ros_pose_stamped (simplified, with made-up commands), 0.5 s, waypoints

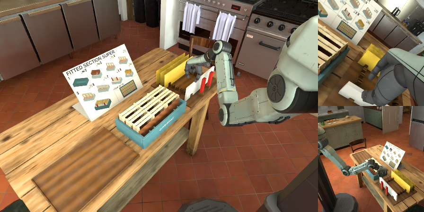R 700 -72 161, 1 2 -100, 87 50 2, 19, tips 19 28 149, 20 79 150, 8 52 90, -13 49 79. Base. Camera -170 447 871, 68 -25 -69, -32 -95 2
pose: {position: {x: 0.7001, y: -0.0723, z: 0.1609}, orientation: {x: 0.502, y: 0.865, z: 0.013, w: 0.001}}
gripper: {position: 0.0186}
thumb: {thumb_x: 0.0194, thumb_y: 0.0280, thumb_z: 0.1490}
index: {index_x: 0.0203, index_y: 0.0791, index_z: 0.1501}
middle: {middle_x: 0.0078, middle_y: 0.0524, middle_z: 0.0897}
ring: {ring_x: -0.0133, ring_y: 0.0486, ring_z: 0.0792}
base: {forward: 0.0000, left: 0.0000, turn_left: 0.000}

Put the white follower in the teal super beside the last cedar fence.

pose: {position: {x: 0.7400, y: -0.1482, z: 0.1601}, orientation: {x: 0.506, y: 0.862, z: 0.013, w: 0.008}}
gripper: {position: 0.0135}
thumb: {thumb_x: 0.0195, thumb_y: 0.0313, thumb_z: 0.1485}
index: {index_x: 0.0203, index_y: 0.0777, index_z: 0.1501}
middle: {middle_x: 0.0079, middle_y: 0.0524, middle_z: 0.0894}
ring: {ring_x: -0.0133, ring_y: 0.0486, ring_z: 0.0802}
